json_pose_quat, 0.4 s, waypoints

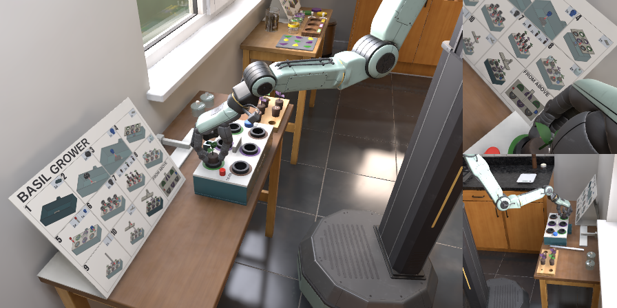R 639 202 109, 0 2 -100, 100 -1 0, 24, tips 20 34 149, 31 77 150, 8 78 149, -13 51 68. Base. Camera 539 1018 730, 5 -80 -60, -100 -5 -1
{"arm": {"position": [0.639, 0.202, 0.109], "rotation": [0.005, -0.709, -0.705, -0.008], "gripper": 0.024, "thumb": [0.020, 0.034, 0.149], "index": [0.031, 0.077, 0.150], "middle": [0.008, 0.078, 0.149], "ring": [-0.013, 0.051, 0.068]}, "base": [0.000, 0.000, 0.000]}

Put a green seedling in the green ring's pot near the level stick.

{"arm": {"position": [0.639, 0.202, 0.107], "rotation": [0.006, -0.709, -0.705, -0.006], "gripper": 0.027, "thumb": [0.020, 0.033, 0.149], "index": [0.031, 0.079, 0.150], "middle": [0.008, 0.079, 0.149]}}
